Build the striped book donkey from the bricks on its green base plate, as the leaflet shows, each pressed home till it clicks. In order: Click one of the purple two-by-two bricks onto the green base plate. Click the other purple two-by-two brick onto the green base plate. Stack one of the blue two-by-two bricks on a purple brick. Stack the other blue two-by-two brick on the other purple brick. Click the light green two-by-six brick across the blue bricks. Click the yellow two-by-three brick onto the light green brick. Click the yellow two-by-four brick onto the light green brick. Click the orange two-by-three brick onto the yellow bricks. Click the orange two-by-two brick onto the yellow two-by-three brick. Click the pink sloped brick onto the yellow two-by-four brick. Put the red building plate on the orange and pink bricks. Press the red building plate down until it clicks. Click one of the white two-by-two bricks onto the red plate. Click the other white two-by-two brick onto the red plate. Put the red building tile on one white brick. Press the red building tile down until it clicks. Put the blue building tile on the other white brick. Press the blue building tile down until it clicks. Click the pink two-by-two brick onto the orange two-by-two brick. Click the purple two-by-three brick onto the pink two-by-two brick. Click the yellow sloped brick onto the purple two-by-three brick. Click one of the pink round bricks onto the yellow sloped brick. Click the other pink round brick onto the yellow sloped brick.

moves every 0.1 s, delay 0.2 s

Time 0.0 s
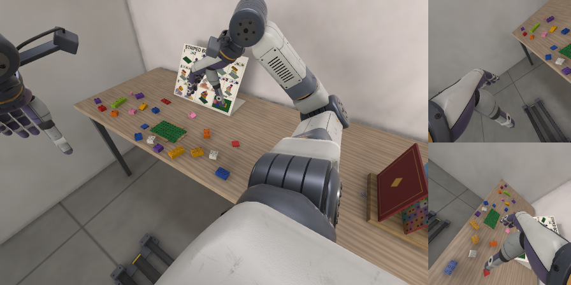C545 R491564366500600500417500555096t515488623i521606624m504606625r487607622l472604602e574569347 L414558315500600500583500445096t515512623i521394624m504394625r487393622l472396602e394523229 E443545

hold
B501500498
B505500492
B510500483
B515500474
B520501466
B525501459
B530502452
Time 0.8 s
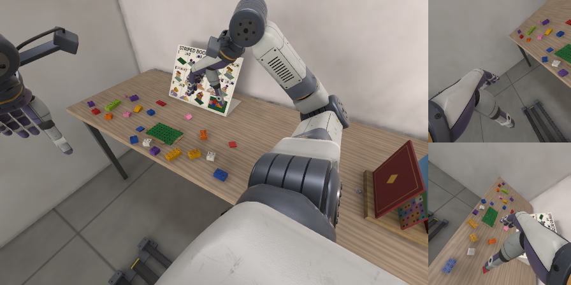C545 R491564366500600500417500555096t515488623i521606624m504606625r487607622l472604602e574570346 L414558315500600500583500445096t515512623i521394624m504394625r487393622l472396602e393523232 E443545

B536504444
B540506437
B544508432
B547511427
B550515423
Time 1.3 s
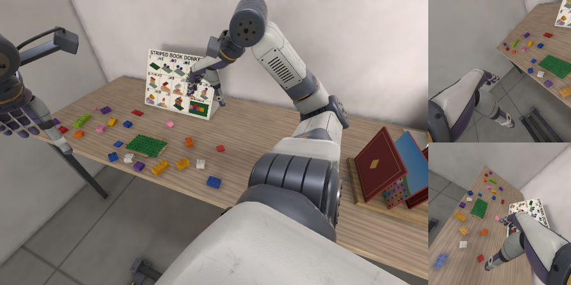C545 R491564366500600500417500555096t515488623i521606624m504606625r487607622l472604602e575570346 L414558315500600500583500445096t515512623i521394624m504394625r487393622l472396602e392523233 E443545

B552518420
B553522418
B553526416
B552530415
B549533416
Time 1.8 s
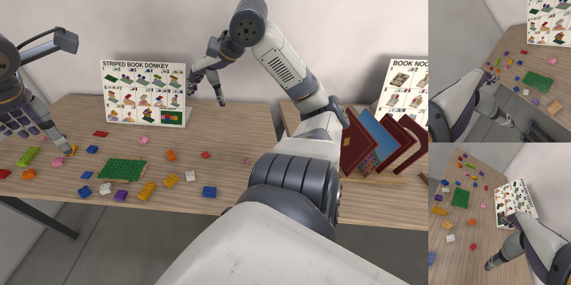C545 R491564366500600500417500555096t515488623i521606624m504606625r487607622l472604602e574570344 L414558315500600500583500445096t515512623i521394624m504394625r487393622l472396602e391523233 E443545

B546535418
B542536419
B537536422
B534537424
B529536430
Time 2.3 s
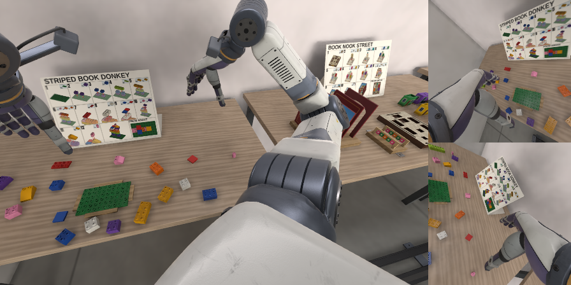C545 R491564366500600500417500555096t515488623i521606624m504606625r487607622l472604602e575570344 L414558315500600500583500445096t515512623i521394624m504394625r487393622l472396602e392523232 E443545

B525534436
B520531442
B516528449
B513524455
B510520462
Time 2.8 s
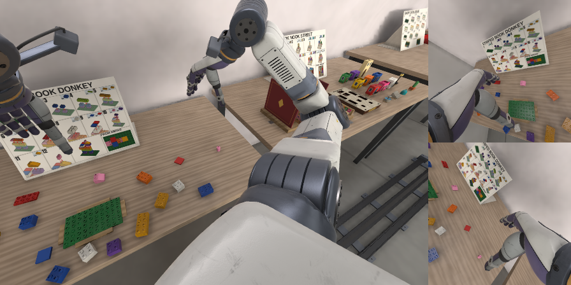C545 R491564366500600500417500555096t515488623i521606624m504606625r487607622l472604602e574570347 L414558315500600500583500445096t515512623i521394624m504394625r487393622l472396602e394523229 E443545

B507516470
B504511480
B502507488
hold
hold
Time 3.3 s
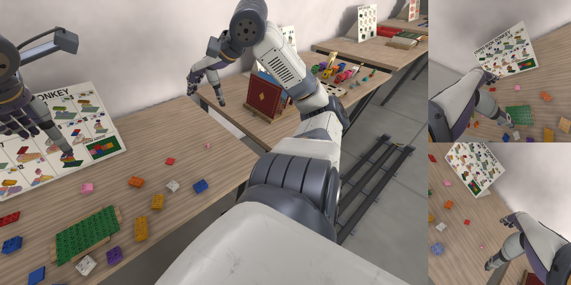C545 R491564366500600500417500555096t515488623i521606624m504606625r487607622l472604602e574570347 L414558315500600500583500445096t515512623i521394624m504394625r487393622l472396602e394523229 E443545

hold
hold
hold
R500501500 L500501500
R500506500e500506500 L500506500e500506500
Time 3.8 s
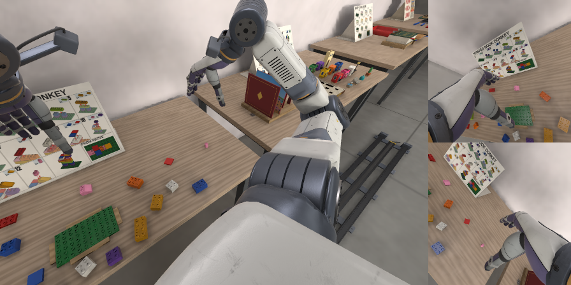C545 R491564366500600500417500555096t515488623i521606624m504606625r487607622l472604602e574569347 L414558315500600500583500445096t515512623i521394624m504394625r487393622l472396602e394523229 E443545

R500515500e500515500 L500515500e500515500
R500523500e500523500 L500523500e500522500
R500527500e501526499 L500527500e499525500
R500527500e501526498 L500527500e499525500
R500523500e500523499 L500523500e499523500
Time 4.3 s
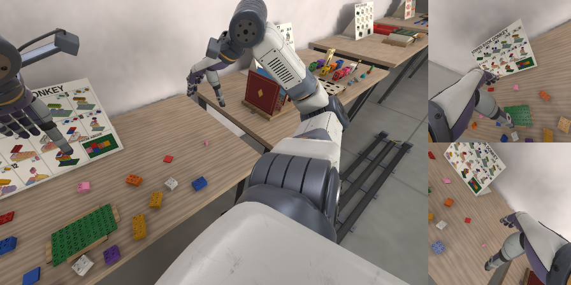C545 R491565366500600500417500555096t515488623i521606624m504606625r487607622l472604602e574570346 L414559315500600500583500445096t515512623i521394624m504394625r487393622l472396602e394523229 E443545

R500520500e500520500 L500520500e500521500
R500515500e499516502 L500515500e501518500
Re500509502
hold
hold
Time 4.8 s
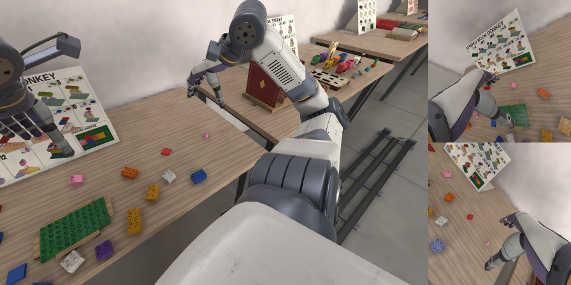C545 R491564366500600500417500555096t515488623i521606624m504606625r487607622l472604602e574570346 L414558315500600500583500445096t515512623i521394624m504394625r487393622l472396602e394523229 E443545

hold
hold
hold
E509500
E532500
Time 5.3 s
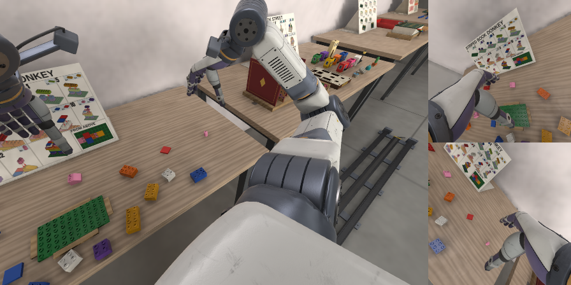C545 R491564366500600500417500555096t515488623i521606624m504606625r487607622l472604602e574569347 L414558315500600500583500445096t515512623i521394624m504394625r487393622l472396602e394523229 E443545

E565501
E599501
E624501
E637501
E635501
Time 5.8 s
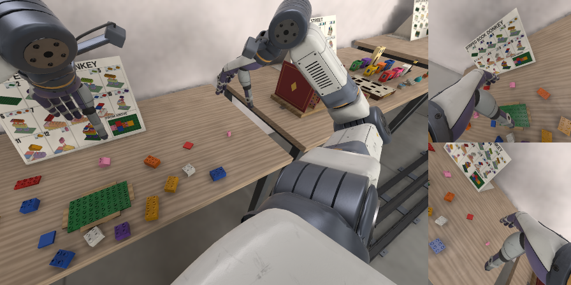C545 R538564359500600500441500581096t515488623i521606624m504606625r487607622l472604602e609569313 L448558338500600500559500420096t515512623i521394624m504394625r487393622l472396602e400523265 E463545

E617501
E586501
E550501
hold
hold
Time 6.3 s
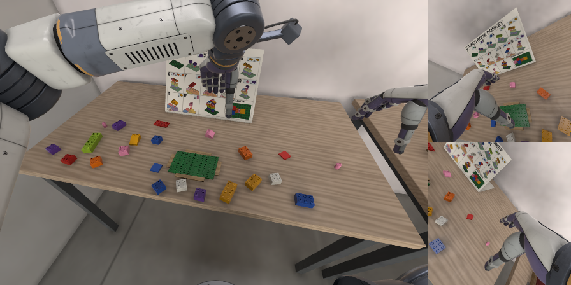C545 R599564319500600500492500600096t515488623i521606624m504606625r487607622l472604602e636569242 L512557348500600500508500400096t515512623i521394624m504394625r487393622l472396602e432523311 E495546

hold
hold
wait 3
Rr500497501
Ri501500500m501500500r500476499l501488505
Ri502500500m502500500r501442481l504457504
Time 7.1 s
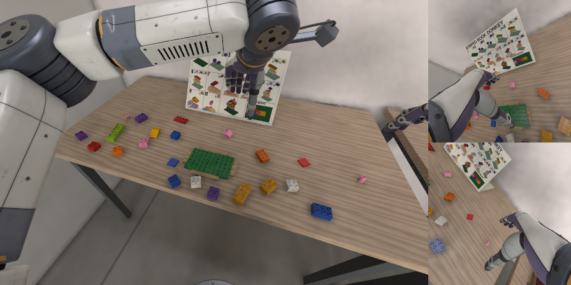C545 R604564313500600500497500600096t515488623i521606624m504606625r487606622l472604602e636569235 L518557347500600500503500400096t515512623i521394624m504394625r487393622l472396602e436523314 E498546

Ri502500500r502441455l507438480
Rr502464451l505451456
Rr501490469l503479458
Rl500499477
Rr501500498l501501495
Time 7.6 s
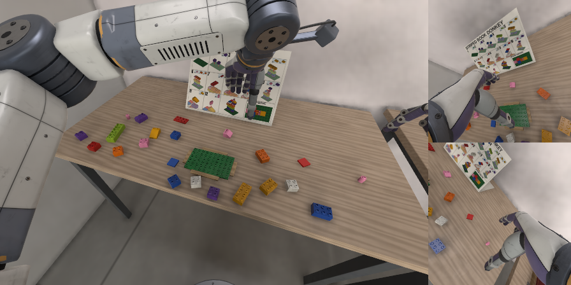C545 R604564313500600500497500600096t515488623i523606624m506606625r489540571l478538565e636569235 L518557347500600500503500400096t515512623i521394624m504394625r487393622l472396602e436523314 E498546

Rr501500498l501500498
Rl501500498 Lr500504501
Rr500500498 Li501500500m501500500r500524499l501512505
Rr500500498 Li502500500m502500500r501558481l505543504
Rr500500498 Li502500500r502559455l507562480
Lr503536451l505549456
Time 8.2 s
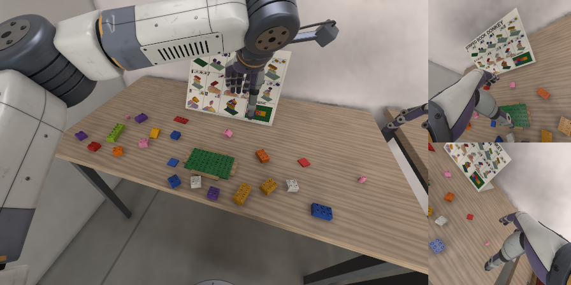C545 R604564313500600500497500600096t515488623i523606624m506606625r490540568l479539560e636569235 L518557347500600500503500400096t515512623i522395624m505394625r487424619l474413608e436523314 E498546

Ll503521459
Rr500501499
Ll500499492
L496499501500499500500t500492501i501511501m500508500r500500495l500499495
L483494504500496500500t500488501i501515501m500512500l500499497
